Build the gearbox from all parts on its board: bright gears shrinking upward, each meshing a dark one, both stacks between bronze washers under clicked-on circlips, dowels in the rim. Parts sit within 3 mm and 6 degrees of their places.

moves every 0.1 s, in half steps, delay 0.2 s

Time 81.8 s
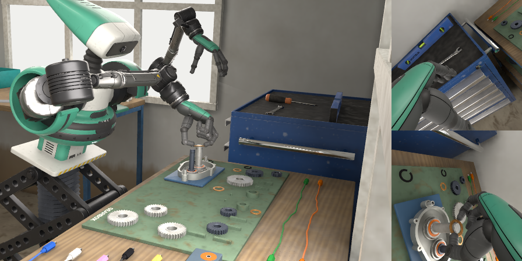C513 R509583553506594466598500517015t518526607i518566608m506545565r490542558l478541553e432534495 L514538653500600499408500538096t515512623i521394624m504394625r487393622l472396602e468547722

R500504497538500508500
R500506500535500505500
R500506500532500505500
R499508499530500505500
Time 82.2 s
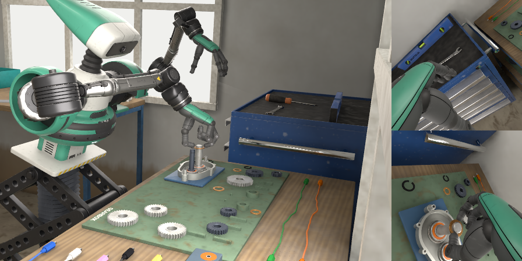C513 R509585553501600491598500518015t518526607i518566608m506545565r490542557l478541553e426540489 L514538653500600499408500538096t515512623i521394624m504394625r487393622l472396602e468547722

R500510497528500506500e480520488
R500512497527500505500e478516488
R500514497527500505500
R500512497524500505500
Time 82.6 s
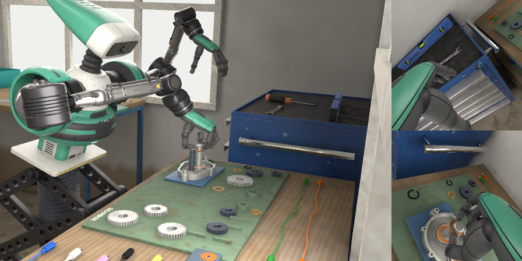C513 R509586553498599513598500518015t518526607i518566608m506545565r490542557l478541553e422545486 L514538653500600499408500538096t515512623i521394624m504394625r487393622l472396602e468547722

R499516499520500503500
R500524500
R500536500504502501500
R500538500
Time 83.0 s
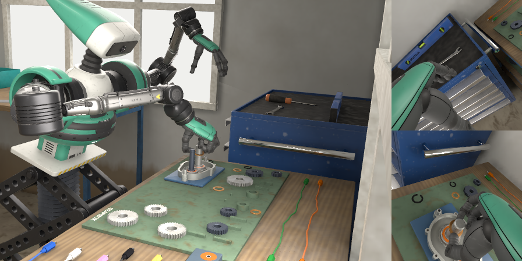C513 R509589554495596529598500518015t518525607i518566608m506545565r490542557l478541553e418549485 L514538653500600499408500538096t515512623i521394624m504394625r487393622l472396602e468547722

R500532500500500500500t499503498i500496498
R500520500t500501499i500499499
R500510500t500499500i500501500
Rt500498500i500501500
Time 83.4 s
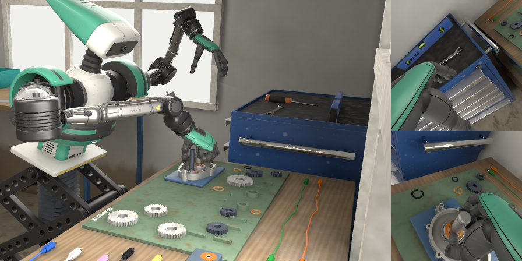C513 R509596554494595531599500517015t518526607i518566608m506545565r490542557l478541553e418552484 L514538653500600499408500538096t515512623i521394624m504394625r487393622l472396602e468547722

Rt500497500i500502500
Rt499496500i499506500m500499503r500500502l500500502
Rt499498500m500499506
Rm500499507r500498506l501498503
